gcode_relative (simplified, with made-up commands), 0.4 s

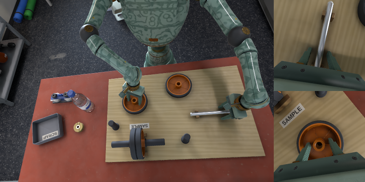R 565 -54 33, 32 -7 -95, -25 -97 -1, 60. L 575 412 30, 8 -37 -93, -98 -20 -1, 51. Base. Camera 876 172 937, -37 -22 -90, -17 97 -17

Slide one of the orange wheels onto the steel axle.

T1 G91 G1 X0.1 Y0.2 Z-0.6 A0.0 B0.0 C0.0 S14.3
T2 G91 G1 X-0.7 Y0.4 Z0.6 A0.0 B0.0 C0.0 S2.0
